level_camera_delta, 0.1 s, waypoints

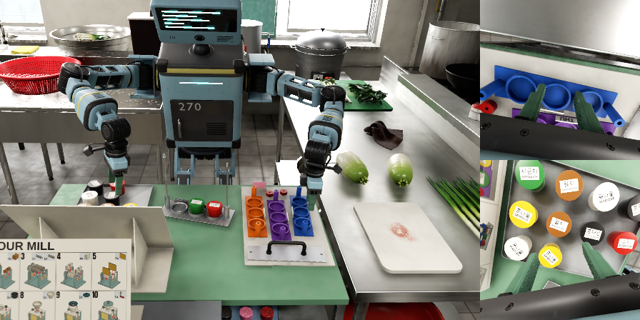R -404 750 1187, -12 99 -1, -51 -5 86, 69. L 273 821 1214, 0 100 1, -3 1 -100, 46. Base. Camera 1733, 1 47 88, 100 -3 0

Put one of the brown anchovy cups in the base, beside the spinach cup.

R448515492498545510500 L500500500 B500500500
